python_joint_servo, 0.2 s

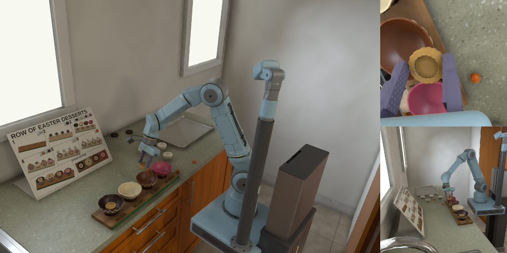R joints -24 21 -5 113 26 50 75, 479 235 116, 2 42 -91, 99 -10 -2, 43. Torso joints 511. Base. Camera -422 1034 884, 56 -71 -43, -76 -64 7
arm.servo_j([-0.427, 0.371, -0.093, 1.968, 0.447, 0.865, 1.303])
arm.gripper.move(0.043)
torso.move(0.511)
base.move(0.000, 0.000, 0.000)

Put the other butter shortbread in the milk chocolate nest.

arm.servo_j([-0.470, 0.354, -0.066, 2.043, 0.482, 0.802, 1.308])
arm.gripper.move(0.040)
